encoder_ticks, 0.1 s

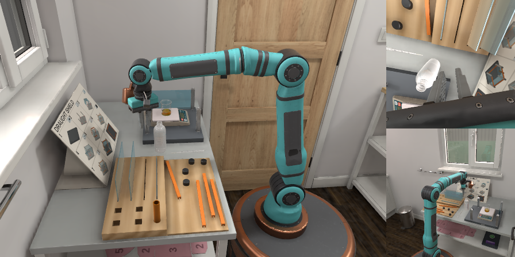R joints -20 5 93 -1 82 59, 672 216 975, 0 -1 -100, 64 77 -1, 20. Base. Camera 154 1159 1572, 27 -82 -50, -95 -33 2
1824,2104,3102,2041,2986,2722,20,0,0,2048

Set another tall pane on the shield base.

1785,2114,3095,2048,2981,2828,20,0,0,2048
